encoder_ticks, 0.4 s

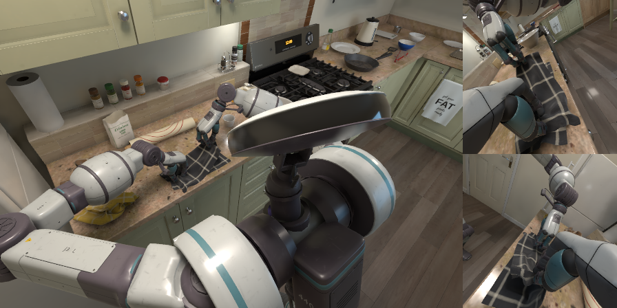R joints 77 47 -49 103 97 -82 -46, 657 -161 1019, -1 0 -100, -3 100 0, 0, tips 21 46 153, 30 62 155, 6 60 152. L joints 104 45 -97 112 84 -43 -7, 627 24 936, 1 1 -100, -30 95 0, 15, tips 21 -40 154, 30 -76 155, 6 -73 154. Torso joints 488. Base. Camera -66 287 1796, 55 -45 -71, -60 -80 4
2926,2585,1495,3215,3151,1111,1530,0,21,46,153,30,62,155,6,60,152,3232,2565,940,3321,2999,1554,1970,15,21,-40,154,30,-76,155,6,-73,154,488,0,0,2048

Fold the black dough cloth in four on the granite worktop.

2926,2585,1495,3214,3152,1111,1530,0,26,81,137,28,38,143,7,54,148,3231,2565,939,3320,2999,1556,1968,0,21,-48,154,30,-68,155,6,-65,155,488,0,0,2048
